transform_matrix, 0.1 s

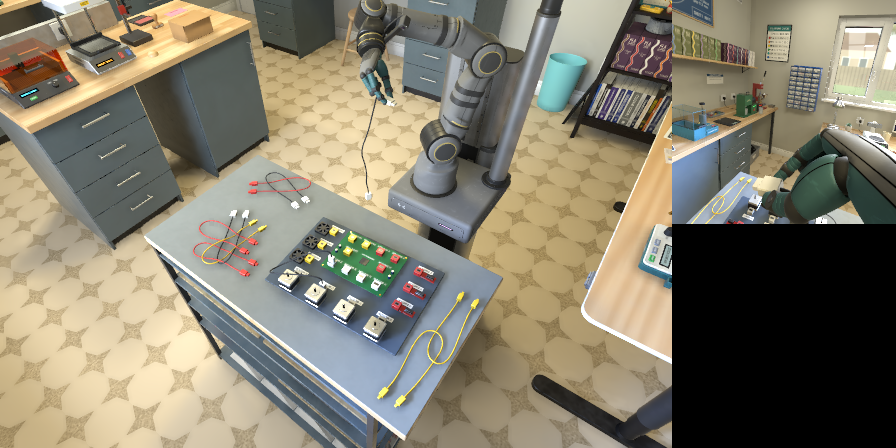R 317 -31 1287, 13 67 -73, 98 1 19, 5, tips 13 27 104, 13 51 105, 6 37 52. Base. Camera 1006 405 1758, -51 -45 -73, -62 78 -5
matrix: -0.136 0.982 0.133 0.317 0.745 0.013 0.667 -0.031 0.654 0.190 -0.733 1.287; gripper: 0.005; thumb: 0.013 0.027 0.104; index: 0.013 0.051 0.105; middle: 0.006 0.037 0.052
base: 0.000 0.000 0.000

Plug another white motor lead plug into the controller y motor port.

matrix: -0.136 0.982 0.133 0.317 0.745 0.013 0.667 -0.031 0.653 0.190 -0.733 1.287; gripper: 0.000; thumb: 0.015 0.046 0.097; index: 0.016 0.032 0.097; middle: 0.006 0.038 0.052
